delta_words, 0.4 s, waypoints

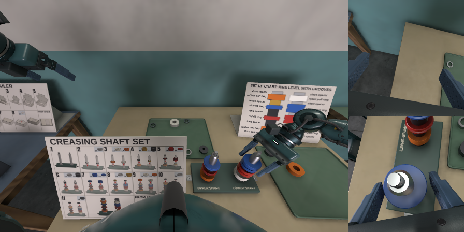R 277 405 207, -55 81 -20, -34 0 94, 70. L -409 164 388, 0 79 61, 100 0 0, 110. Base. Head 0 41. Camera 1361, 0 66 75, 100 0 0

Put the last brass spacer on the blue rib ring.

R right 4 up 68 away 2 L right 0
